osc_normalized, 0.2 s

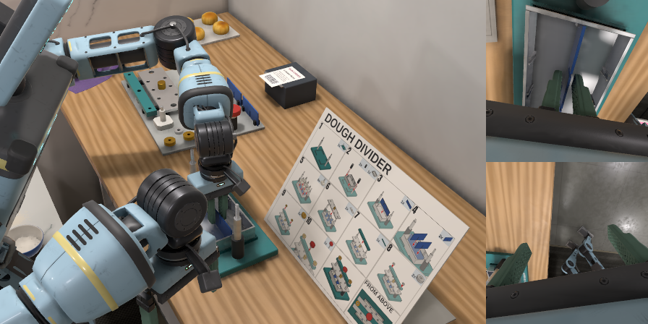R 468 -363 1058, 0 0 -100, -64 -77 0, 110. L 492 39 873, 0 0 -100, -87 -50 0, 16. Base. Camera 577 -953 1789, -2 79 -61, 100 2 -1

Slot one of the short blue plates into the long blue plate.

[0.000, 0.000, 0.000, 0.000, 0.000, 0.000, -1.00, 0.000, -0.001, 0.052, 0.000, 0.000, 0.000, 0.71, 0.000, 0.000, 0.000]
